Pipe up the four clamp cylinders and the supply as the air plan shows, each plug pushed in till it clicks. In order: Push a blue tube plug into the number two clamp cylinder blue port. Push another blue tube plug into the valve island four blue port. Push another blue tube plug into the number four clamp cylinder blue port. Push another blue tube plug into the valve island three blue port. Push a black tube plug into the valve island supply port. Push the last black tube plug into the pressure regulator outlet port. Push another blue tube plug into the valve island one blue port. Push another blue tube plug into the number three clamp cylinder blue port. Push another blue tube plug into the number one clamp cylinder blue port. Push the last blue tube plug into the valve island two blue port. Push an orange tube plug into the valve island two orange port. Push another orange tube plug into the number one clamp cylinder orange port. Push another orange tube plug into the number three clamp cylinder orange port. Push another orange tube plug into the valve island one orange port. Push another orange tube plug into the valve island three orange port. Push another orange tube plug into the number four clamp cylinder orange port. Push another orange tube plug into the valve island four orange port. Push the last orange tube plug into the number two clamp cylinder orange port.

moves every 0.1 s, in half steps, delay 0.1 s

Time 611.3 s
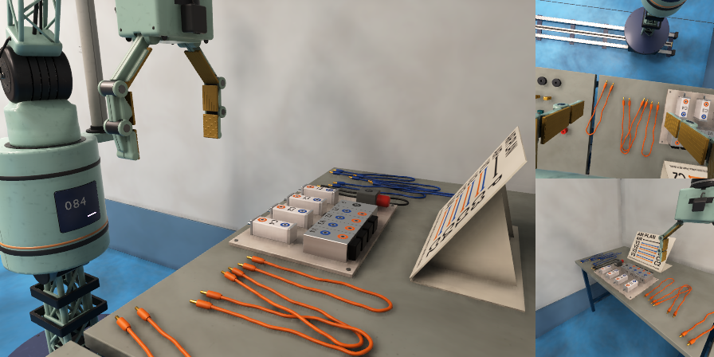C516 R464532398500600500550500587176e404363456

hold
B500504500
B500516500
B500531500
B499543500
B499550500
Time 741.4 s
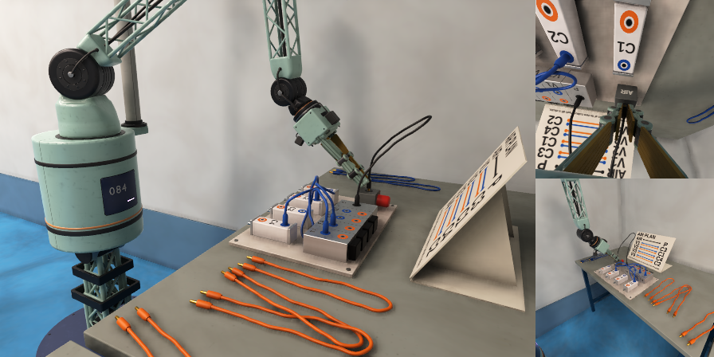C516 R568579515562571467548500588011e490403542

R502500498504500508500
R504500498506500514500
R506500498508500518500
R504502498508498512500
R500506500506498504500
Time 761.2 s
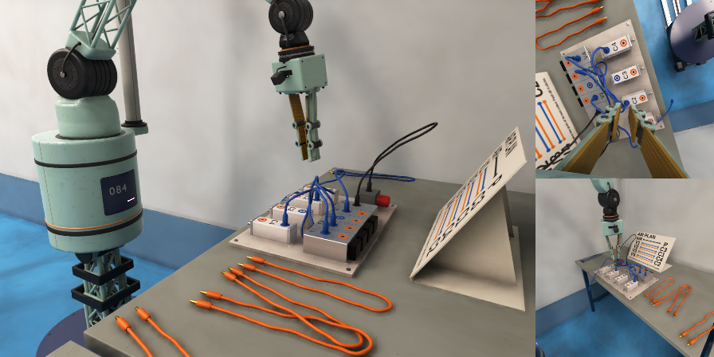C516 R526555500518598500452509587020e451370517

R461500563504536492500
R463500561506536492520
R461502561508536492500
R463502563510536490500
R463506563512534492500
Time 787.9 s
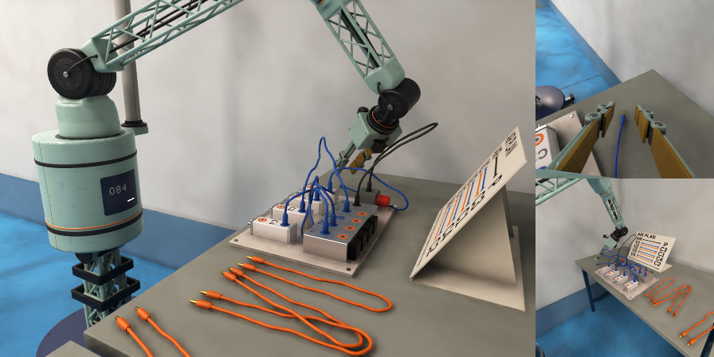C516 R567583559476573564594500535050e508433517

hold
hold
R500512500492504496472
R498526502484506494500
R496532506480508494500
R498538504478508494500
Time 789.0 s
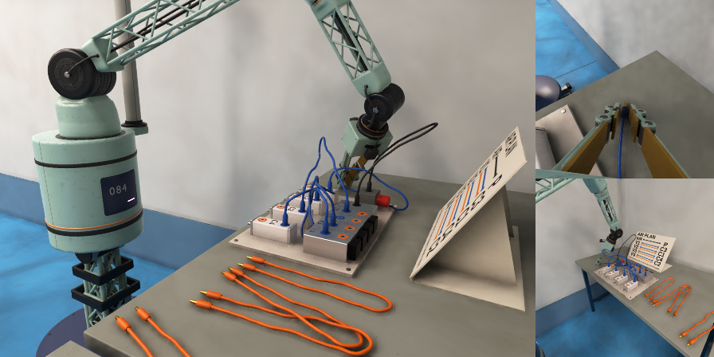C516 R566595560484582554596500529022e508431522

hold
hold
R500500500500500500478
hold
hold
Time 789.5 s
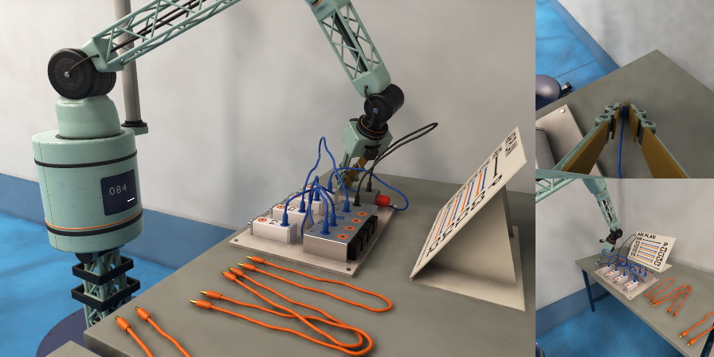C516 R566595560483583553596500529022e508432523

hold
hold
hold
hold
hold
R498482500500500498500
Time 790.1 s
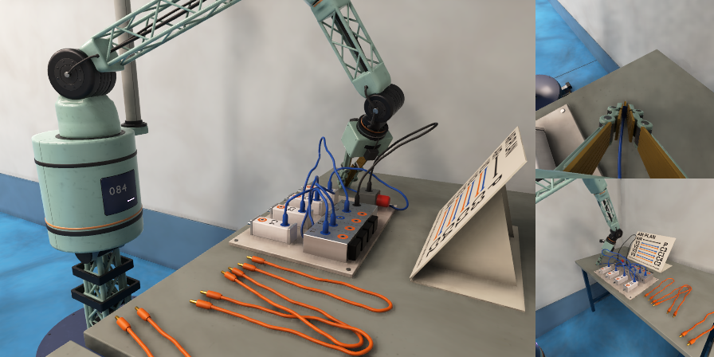C516 R566595560483583553596500529011e508432523

R498458502500500496500
R496426504498498494500
R492404506500494490500
R486398512502482486500
R484406514504472484500
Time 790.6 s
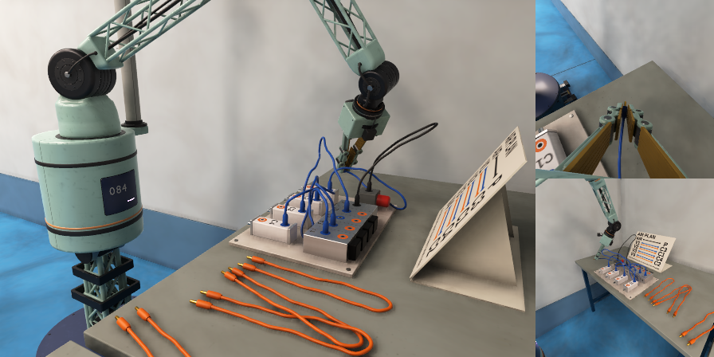C516 R565578561489584553595493532011e501419524

R486426516506468486500
R488438514508466486500
R490448512508464484500
R488452510508464484500
R488454508506466484500
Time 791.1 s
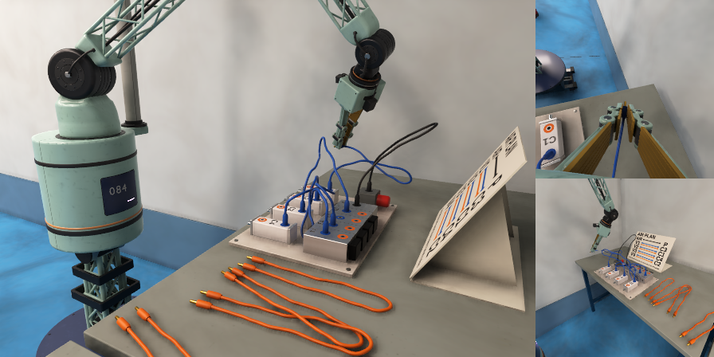C516 R561560565487584553578476558011e491405527

R490456506506466484500
R488458502508466484500
R486462496508466486500
R484464486508466484500
R484468476508466484500
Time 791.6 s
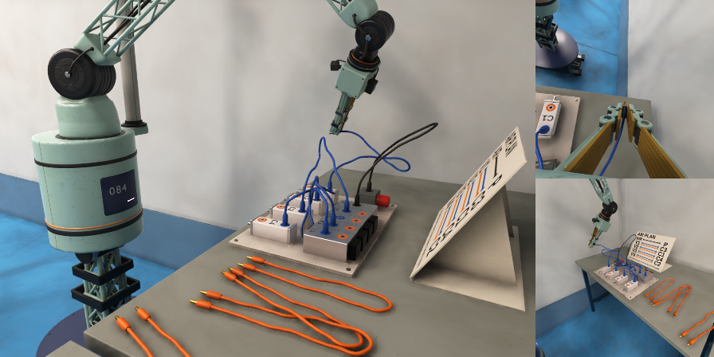C516 R557547564484583553547460578011e484397528

R481474462510468486500
R479478452510468486500
R477484444510466484500
R475486440510466484500
R475486438510466486500
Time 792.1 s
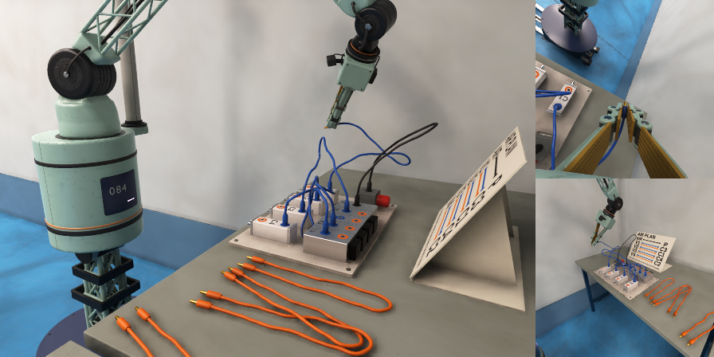C516 R552541551481582555514447584011e481394520

R475486436510468486500
R477486436510468484500
R475486436512468484500
R477486438512468484500
R477486438512468484500
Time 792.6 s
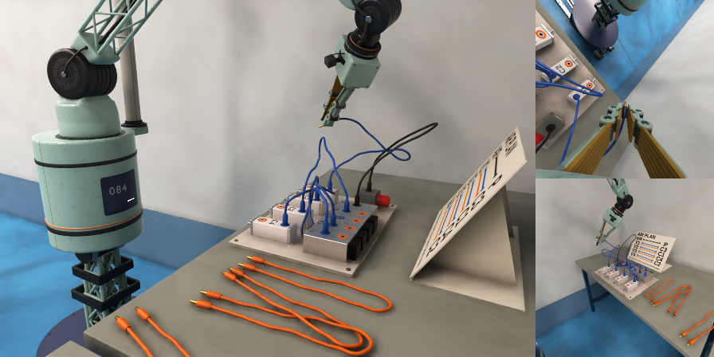C516 R545538536478579557484439578011e478393511

R475486436512468482500
R475486438512468482500
R475486438512468482500
R477486438512470482500
R475486436512470482500
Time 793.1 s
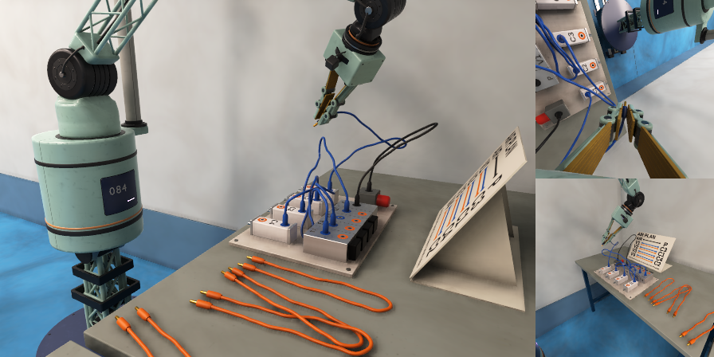C516 R539534519475577559451437561011e475393500

R475486436512470482500
R477486438512470480500
R477488440514470480500
R477490440514470480500
R481492440514470482500
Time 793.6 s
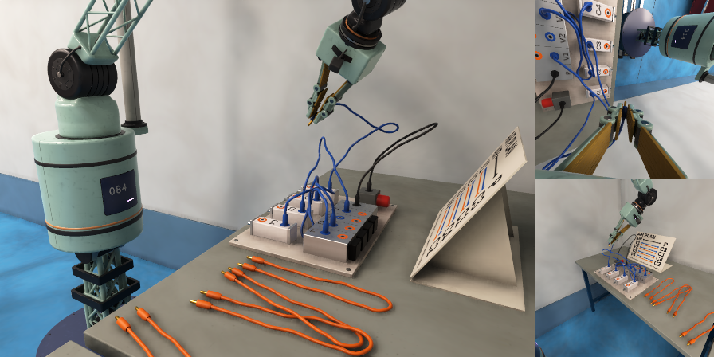C516 R532530500474574562423445533011e470394488

R487498444512470482500
R493506448512470480500
R501516452514470480500
R509524456514470482500
R515534460514470482500
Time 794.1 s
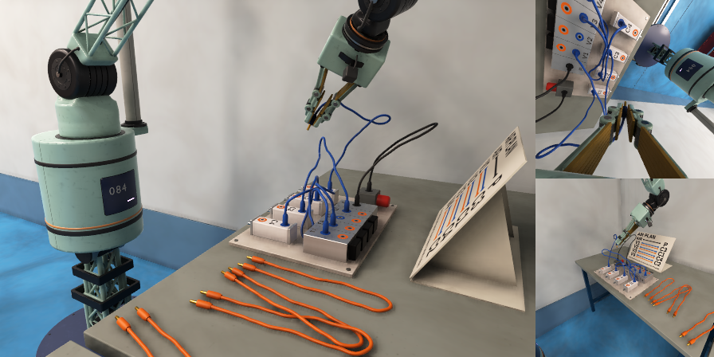C516 R531532486470571563409459503011e473401479

R519538462512470482500
R521542464512472480500
R523544466514472480500
R521544466514472480500
R523544466514472478500
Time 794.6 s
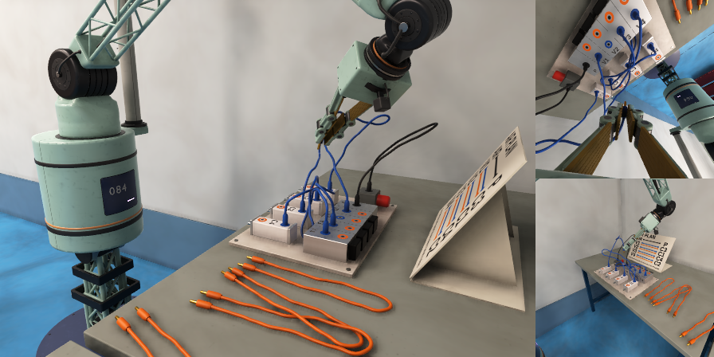C516 R536542476465569563406476475011e481414472

R525546464512472478500
R529552459512472478500
R531564451512476480500
R533576445510480482500
R527584455506490488500
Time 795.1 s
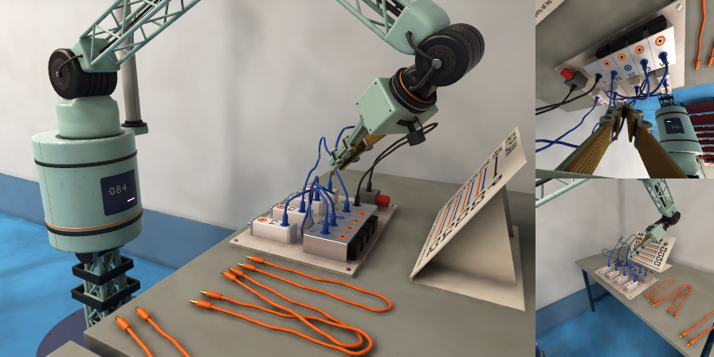C516 R545558463462568562415500448011e491438463

R517584472502498496500
R508568488502502502500
R502550500502502504500
R498528504
R500512502
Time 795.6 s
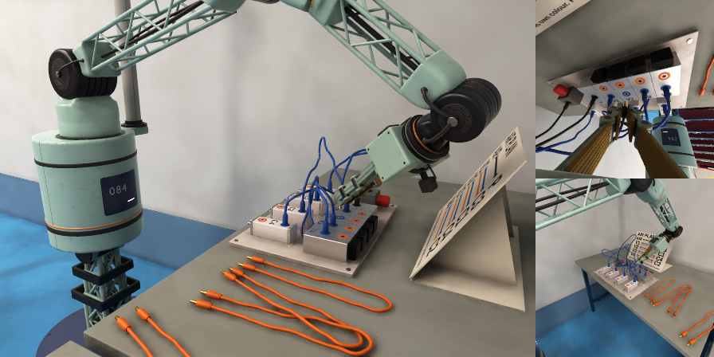C516 R547574460460565564415500447011e496455458

hold
hold
hold
hold
hold
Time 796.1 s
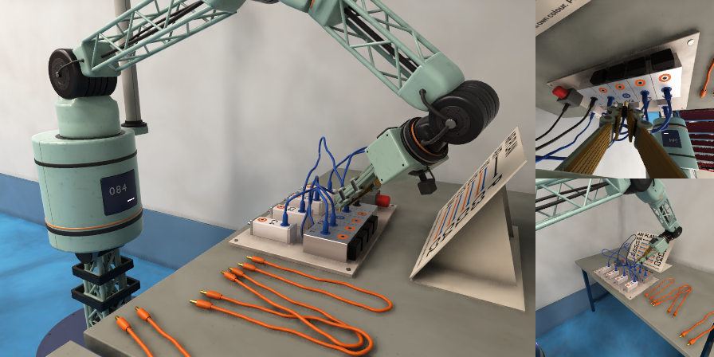C516 R547575460461566564415500447011e496454458

hold
hold
hold
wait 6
R500512500
R500524498
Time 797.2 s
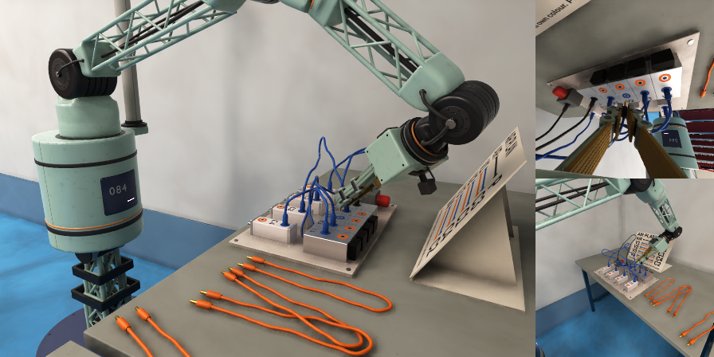C516 R547575460461566564415500447011e496454458

R500530498
R500528498
R502516500
R500510502
hold
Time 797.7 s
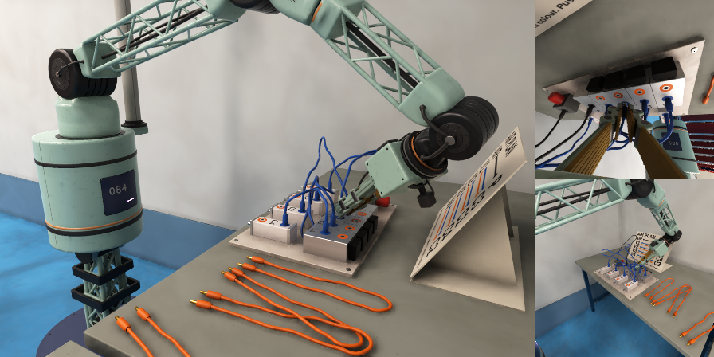C516 R547581459460566564415500447011e497459457

hold
hold
R500500502490500494500
R498498504478500488500
R498494504472500483500
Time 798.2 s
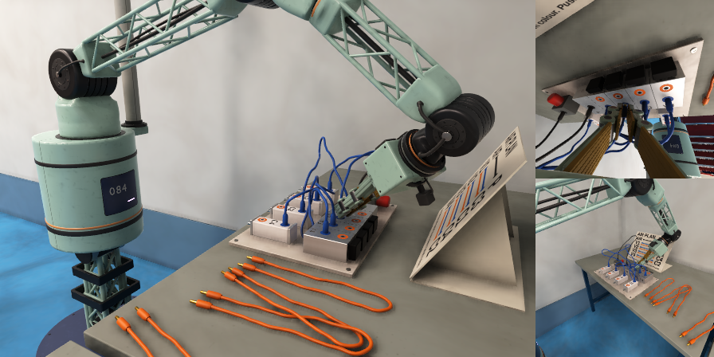C516 R547581460462570561415500448011e496457458

R500494500472500483500
R500496500476498486500
R500498500480498490500
R500504500488500494500
R500508498
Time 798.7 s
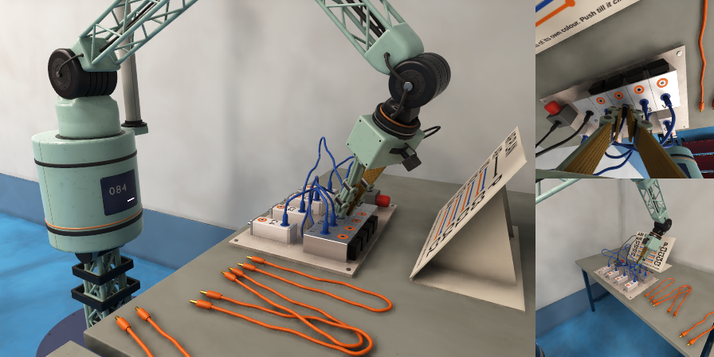C516 R547580460475588540415500448011e489428470

R500516498
R500522498
hold
hold
R498508500496500500515
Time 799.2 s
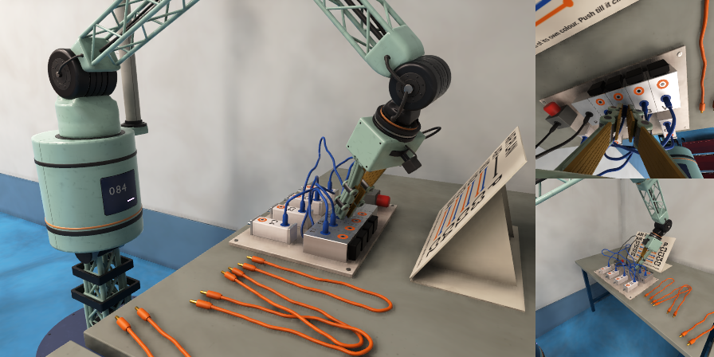C516 R547581460474587542415500448011e490431468

R498500500496500500508
R498498500498500498500
hold
R502498500
hold
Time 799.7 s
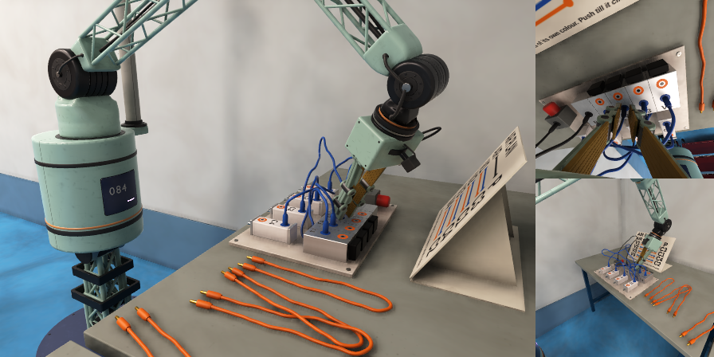C516 R546581460475587541415500448020e490430469

hold
hold
R504484492
R510464482
R517436470498500502500
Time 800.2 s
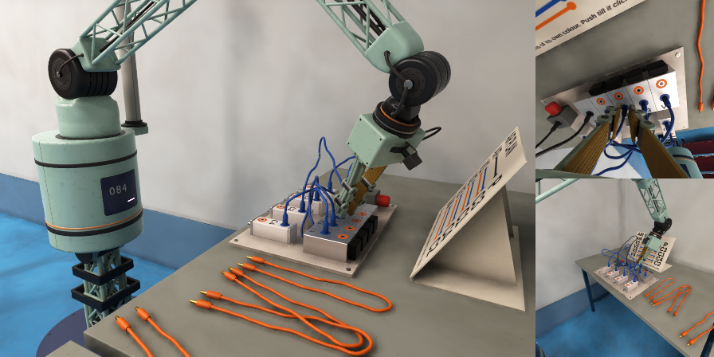C516 R548577458475588541415500448020e489428469

R521426462496504504500
R515448464492512510500
R503480468486522516500
R501500474482526520500
R498500476480526520500
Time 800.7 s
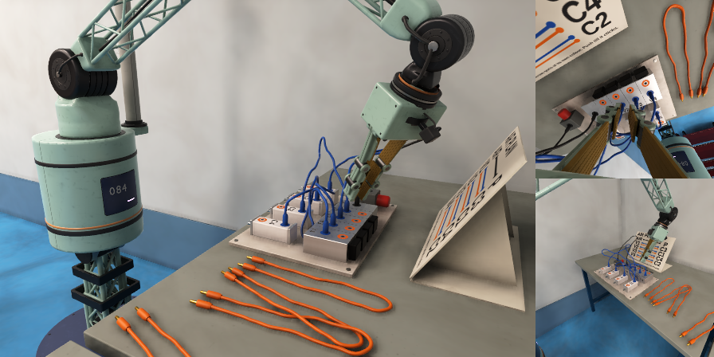C516 R551566449472589536409487461020e488428468

R498502476478524520500
R494500476480524520500
R494500476480526518500
R492502476478526518500
R492500478478524520500
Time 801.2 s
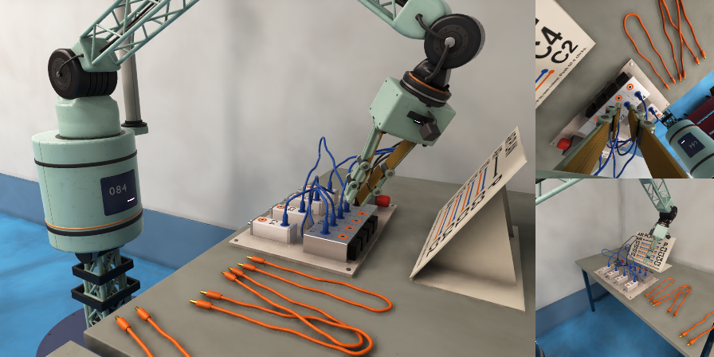C516 R549566443465589529406467486020e490431469

R490500480480524520500
R488502480480524520500
R486500480480524520500
R486502480480526520500
R484502482480526520500
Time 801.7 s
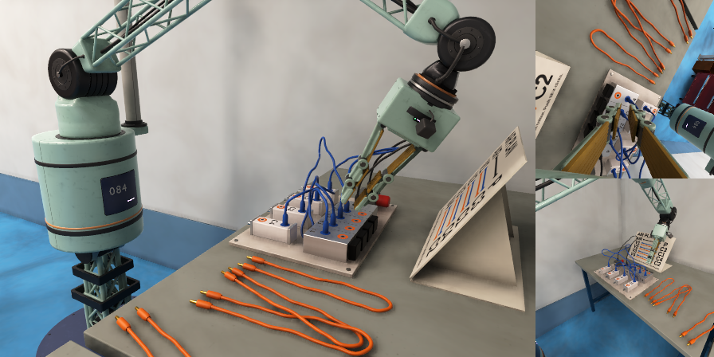C516 R546566438455586522414451516020e493436469

R482502482480524520500
R482502484480524520500
R480500484480524520500
R478502484480524520500
R476502484480526520500
